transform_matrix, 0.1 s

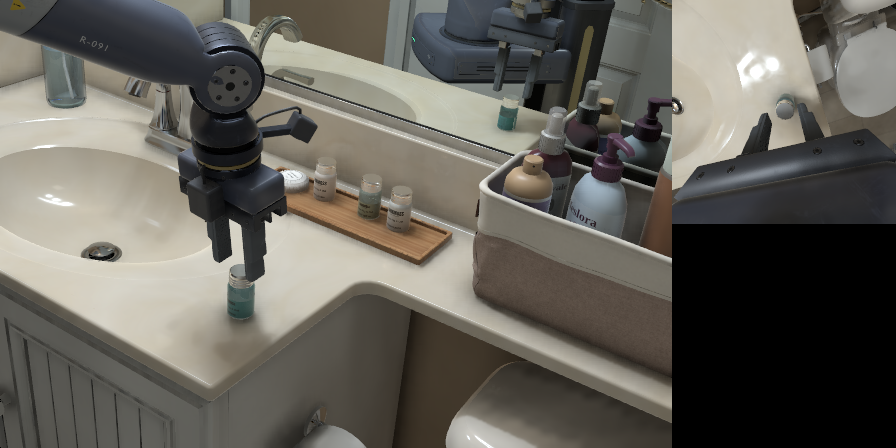R 178 -518 72, 9 -9 -99, -78 -62 -1, 40. Camera -612 -444 578, 85 -19 -50, -18 -98 7
matrix: 0.618 -0.781 0.090 0.178 -0.776 -0.624 -0.095 -0.518 0.130 -0.011 -0.991 0.072; gripper: 0.040

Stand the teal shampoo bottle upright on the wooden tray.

matrix: 0.628 -0.744 0.227 0.174 -0.703 -0.668 -0.244 -0.513 0.333 -0.007 -0.943 0.076; gripper: 0.041
